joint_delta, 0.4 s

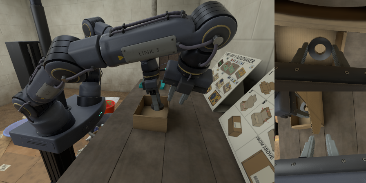R joints 6 56 27 27 -13 110 -76, 604 -178 1045, -20 47 -86, 97 0 -22, 26. L joints -56 53 -39 74 8 60 23, 535 -50 956, 21 0 -98, -1 -100 0, 55. Torso joints 460. Base. Camera 582 -580 1219, -23 90 -36, 97 24 -3

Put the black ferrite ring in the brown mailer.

R500501500499500500500500 L509515508520504464496490 B500500500
